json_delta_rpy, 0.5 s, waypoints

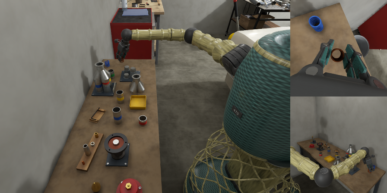R 605 -950 76, 25 -35 -90, -80 -60 1, 38. Camera 688 374 735, -17 -75 -64, -98 22 0

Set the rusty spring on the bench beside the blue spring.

{"arm": {"position": {"x": -0.2, "y": 3.5, "z": -3.8}, "rotation": {"roll": 0.1, "pitch": 0.1, "yaw": 0.1}, "grip": 0.18}}
